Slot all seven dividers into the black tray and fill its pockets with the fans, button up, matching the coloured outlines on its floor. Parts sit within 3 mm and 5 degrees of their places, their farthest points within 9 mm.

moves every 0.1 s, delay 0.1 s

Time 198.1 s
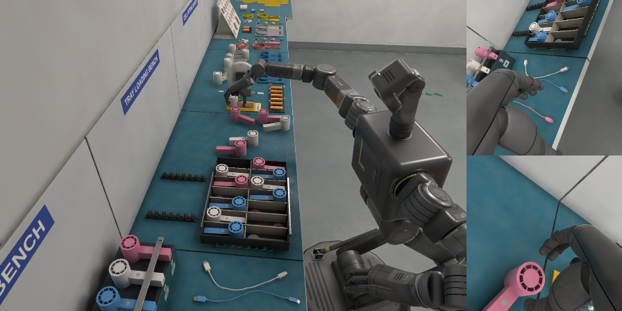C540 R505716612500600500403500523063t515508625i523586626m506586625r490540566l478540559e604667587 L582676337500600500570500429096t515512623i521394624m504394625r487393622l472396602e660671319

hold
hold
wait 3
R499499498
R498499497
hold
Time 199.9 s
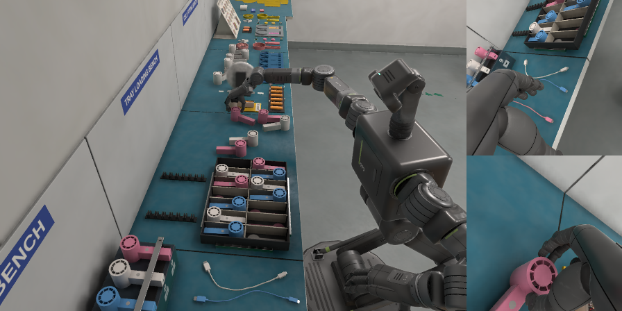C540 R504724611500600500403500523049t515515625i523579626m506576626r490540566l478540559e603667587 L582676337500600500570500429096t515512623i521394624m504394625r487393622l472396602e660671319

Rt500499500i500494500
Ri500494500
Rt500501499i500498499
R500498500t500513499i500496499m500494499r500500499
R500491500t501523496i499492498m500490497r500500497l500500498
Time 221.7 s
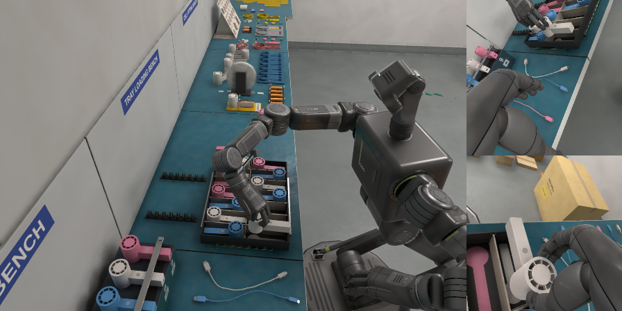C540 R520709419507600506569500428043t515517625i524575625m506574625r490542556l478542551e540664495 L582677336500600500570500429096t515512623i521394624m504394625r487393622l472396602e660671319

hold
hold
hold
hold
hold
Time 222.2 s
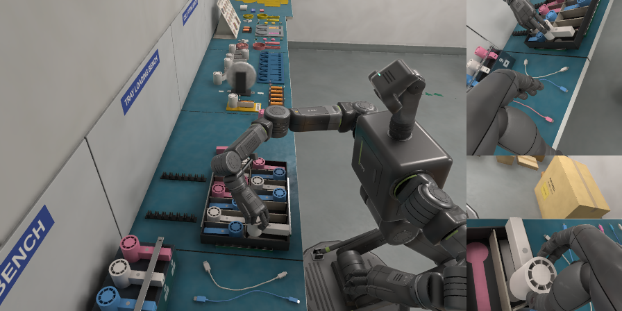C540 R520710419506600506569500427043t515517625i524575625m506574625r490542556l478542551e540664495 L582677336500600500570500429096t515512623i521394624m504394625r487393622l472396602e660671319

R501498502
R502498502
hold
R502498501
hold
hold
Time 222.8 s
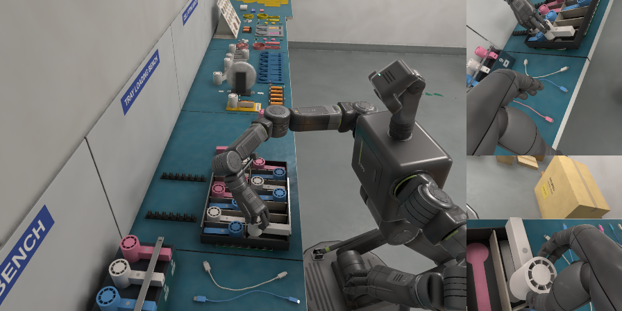C540 R520710419506600506569500427043t515517625i524575625m506574625r490542556l478542551e540664496 L582677336500600500570500429096t515512623i521394624m504394625r487393622l472396602e660671319

R501501501499499502500
R500505502498498503500
R500512502
R500519501
R501522500
R500521500e501508498
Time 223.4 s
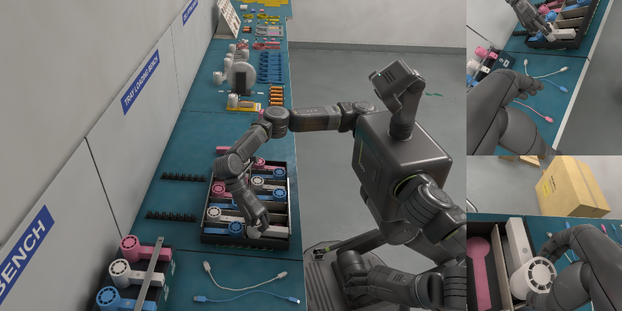C540 R520717419504600504570501428043t515517625i524575625m506574625r490542556l478542551e540668497 L582677336500600500570500429096t515512623i521394624m504394625r487393622l472396602e660671319

R500515501500500501500
R501509501
R501504501
hold
hold
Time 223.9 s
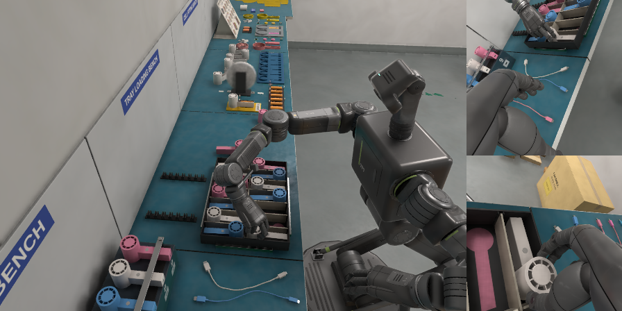C540 R519722419503600504570501428043t515517625i524575625m506574625r490542556l478542551e540670497 L582677336500600500570500429096t515512623i521394624m504394625r487393622l472396602e660671319

hold
R501500501t501514498i499493499m499493499
R501501501t499500500i500499500m500499500
Rt500499500i500501500m500501500
Rt500499500i500502500m501502500
R501498501t500499500i500503500m500502500
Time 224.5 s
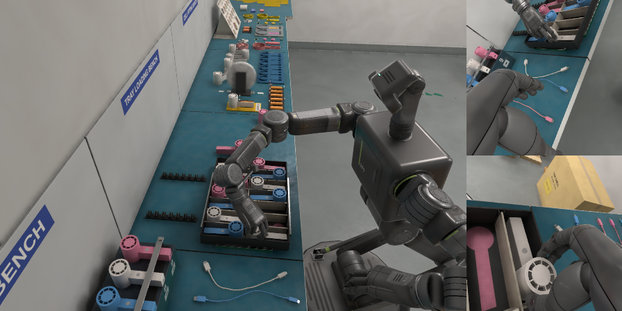C540 R519723419503600504570501428047t515514625i524576625m506576625r490542556l478542551e540670497 L582677336500600500570500429096t515512623i521394624m504394625r487393622l472396602e660671319

R501494501t500498500i500503500m500503500
R501480504t500493500i500508500m500508500r500499502l500499501
R502467510500502500500m500509500r500498506l501498505
R504469531500507500500t500496500m500506500l500499504
R506481553500513500500l500499503e501488568
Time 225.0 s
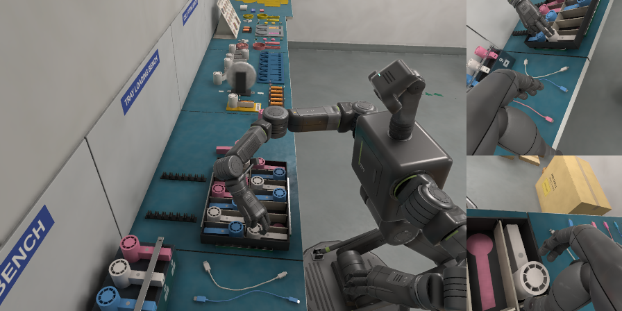C540 R520713424503600504567501426062t515508625i524585625m506585625r490540561l478540555e539666503 L582677336500600500570500429096t515512623i521394624m504394625r487393622l472396602e660671319

R507492569500516501500r500500502l500500502e507491582
R509497572500516501500r500500502e516494582
R510499571500516500500r500500502l501500502e523498577
R510499571500517500500r500500502e530499573
R509499571500517500500r500500502l500500502e537500569
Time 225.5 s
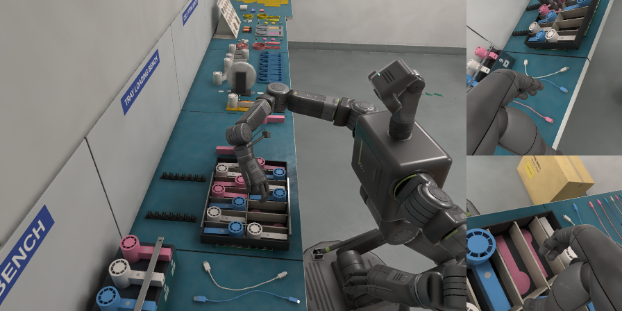C540 R524711459502600503543502410063t515508625i524585625m506585625r490540564l479540558e548663544 L582677336500600500570500429096t515512623i521394624m504394625r487393622l472396602e660671319

R508499572500517501500r500500502e543500564
R508500571500516500500l500500501e546501556
R509499572500516500500e552501553
R509499572500517500500e555503547
R508499571500517501500e555504539
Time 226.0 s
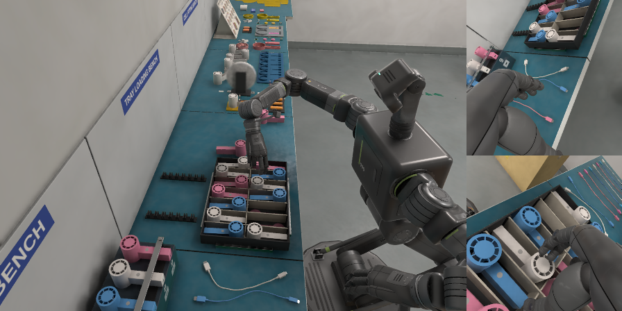C540 R528711495502600502515502401063t515508625i524585625m506585625r490540566l478539559e573664573 L582677336500600500570500429096t515512623i521394624m504394625r487393622l472396602e660671319

R507500571500516500500e556504533
R508500572500516500500e556504527
R508499571500516500500
R508500572501517500500
R507500571501517500500
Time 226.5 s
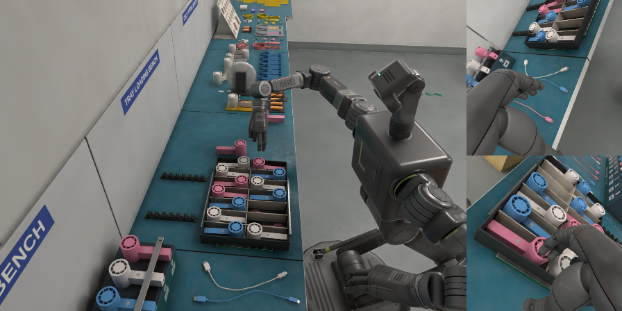C540 R532711531501600501486501401063t515508625i524585625m506585625r490540566l478539559e601666587 L582676337500600500570500429096t515512623i521394624m504394625r487393622l472396602e660671319

R507499570500517501500
R507499570500516501500
R508500570500516500500
R507500570500516500500
R507500571500517500500
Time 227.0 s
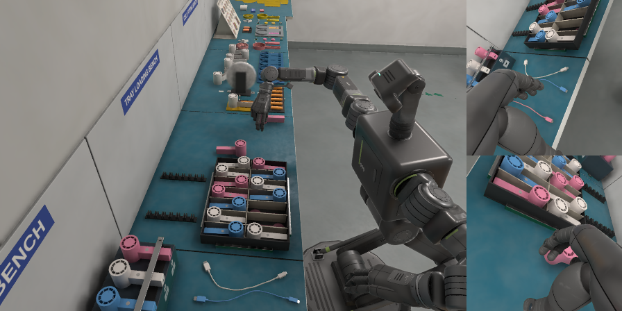C540 R536711567500600500457500410063t515508625i524585625m506585625r490540566l478539559e619667589 L582676337500600500570500429096t515512623i521394624m504394625r487393622l472396602e660671319

R507500569501517500500
R507500570501517500500e507503501
R507503566500515500500e500504500
R506507559500513500500
R503513539501509500500
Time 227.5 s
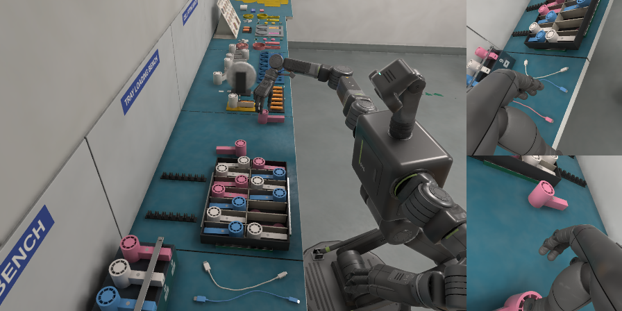C540 R541713604500600499433499426063t515508625i524585625m506585625r490540566l478539559e622668589 L583676337500600500570500429096t515512623i521394624m504394625r487393622l472396602e660671319

R500515517501505500500
R498511503
R499504500
R499500499
hold
hold
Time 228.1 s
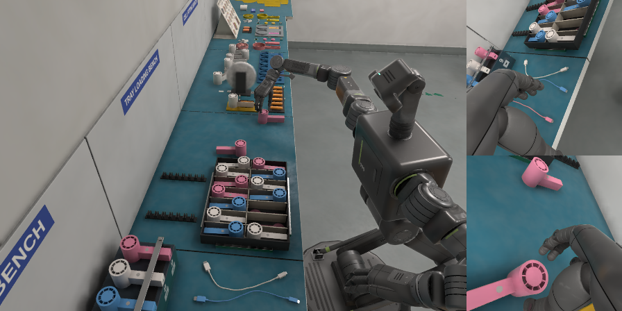C540 R541717606500600500431500428063t515508625i524585625m506585625r490540566l478539559e621668589 L583676337500600500570500429096t515512623i521394624m504394625r487393622l472396602e660671319

hold
hold
R498500498
R497500497
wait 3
R499508500t500502500i500497500m500497500
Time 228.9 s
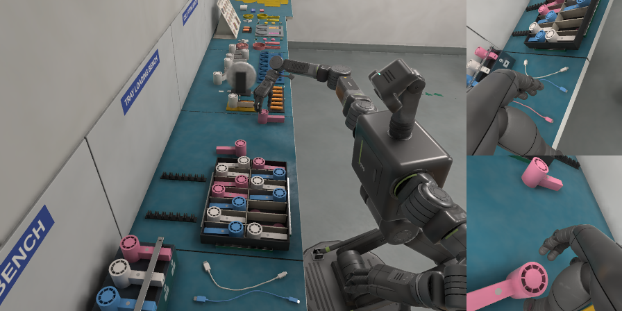C540 R540717605500600500431500428063t515508625i524585625m506585625r490540566l478539559e621668589 L583676337500600500570500429096t515512623i521394624m504394625r487393622l472396602e660671319

R499515500t500504500i500495500m500495500
R500517500m500495500
R499512500t500504500i500495500m500495500
R499506499t500504500i500495500m500495500
R499502499t500504500i500495500m500495500
